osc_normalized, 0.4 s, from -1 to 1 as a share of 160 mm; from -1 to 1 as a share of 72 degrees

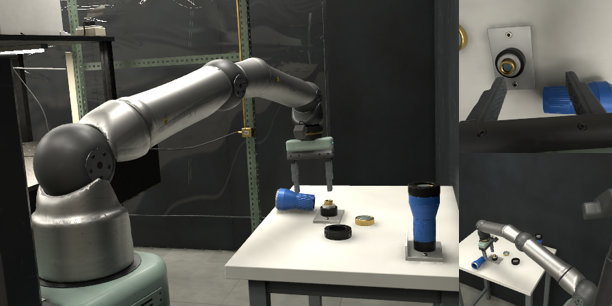R 750 -76 74, -8 -7 -99, -25 97 -5, 70. Base. Camera -572 -633 410, 85 51 -16, 50 -86 -7

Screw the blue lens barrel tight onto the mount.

[0.042, 0.262, 0.018, -0.075, 0.037, 0.537, -0.65, 0.000, 0.000, 0.000]
